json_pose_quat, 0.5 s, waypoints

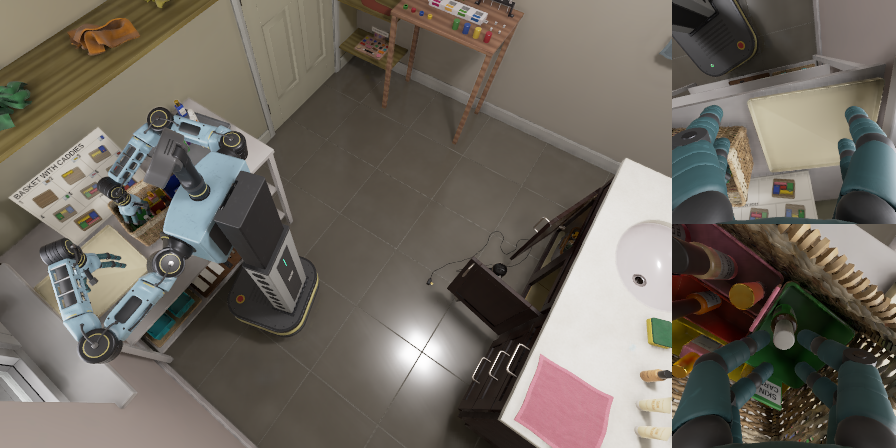R 448 37 882, 0 0 -100, -15 99 0, 25, tips 19 -20 131, 19 20 131, -19 19 130, -19 -19 131. L 346 315 1022, 4 -3 -100, 50 87 0, 112, tips 19 66 131, 19 -66 131, -19 -66 131, -19 66 131. Base. Camera -588 424 2210, 17 -41 -90, -94 -33 -3
{"right": {"position": [0.448, 0.037, 0.882], "rotation": [0.001, 0.077, -0.997, 0.001], "gripper": 0.025, "thumb": [0.019, -0.020, 0.131], "index": [0.019, 0.020, 0.131], "middle": [-0.019, 0.019, 0.130], "ring": [-0.019, -0.019, 0.131]}, "left": {"position": [0.346, 0.315, 1.022], "rotation": [0.024, 0.257, 0.966, -0.009], "gripper": 0.112, "thumb": [0.019, 0.066, 0.131], "index": [0.019, -0.066, 0.131], "middle": [-0.019, -0.066, 0.131], "ring": [-0.019, 0.066, 0.131]}, "base": [0.000, 0.000, 0.000]}

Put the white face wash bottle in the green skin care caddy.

{"right": {"position": [0.450, 0.029, 0.926], "rotation": [-0.004, 0.081, -0.997, 0.002], "gripper": 0.036, "thumb": [0.019, -0.026, 0.131], "index": [0.019, 0.026, 0.131], "middle": [-0.019, 0.026, 0.131], "ring": [-0.019, -0.027, 0.131]}, "left": {"rotation": [0.024, 0.257, 0.966, -0.008]}}
